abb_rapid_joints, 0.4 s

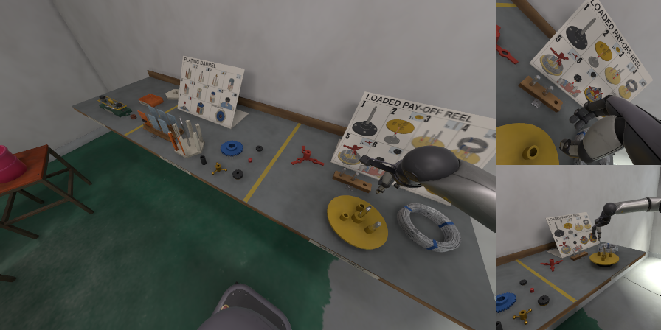R joints 118 47 68 104 73 74 -106, 555 -147 149, -1 0 -100, 96 -27 -1, 24, tips 12 21 105, 20 58 105, 6 58 106, -8 34 55. Torso joints 717. Base. Head 32 48. Camera 118 40 549, 57 35 -74, 52 -85 0
MoveAbsJ [118.3,47.2,68.4,103.7,73.1,73.6,-105.6], vmax, fine, tool0;
g_MoveTo 24.4;
Set_thumb [12.2,20.8,104.6];
Set_index [20.0,57.6,105.5];
Set_middle [5.8,58.0,105.6];
Set_ring [-8.3,33.8,55.3];
Set_torso [717.2];
Set_base [0.0,0.0,0.0];
Set_head [31.6,47.9];

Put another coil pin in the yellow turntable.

MoveAbsJ [107.1,29.3,69.9,73.8,74.4,64.8,-114.4], vmax, fine, tool0;
g_MoveTo 24.5;
Set_thumb [12.3,20.7,104.6];
Set_index [20.0,57.7,105.5];
Set_middle [5.7,58.1,105.5];
Set_ring [-8.3,33.8,55.4];
